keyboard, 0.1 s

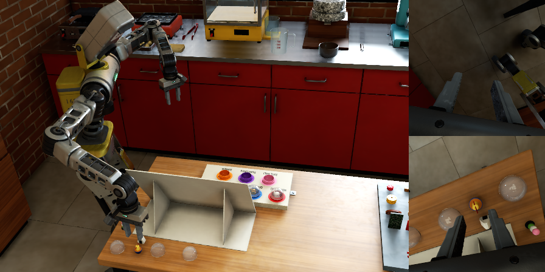R -311 1109 1108, 0 100 0, -92 0 40, 35. L -221 1061 1946, 0 100 0, -81 0 -59, 45. Base. Camera 2034, -4 55 84, 100 7 0

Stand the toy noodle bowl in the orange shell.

R> a1 B 0 0 -0.1
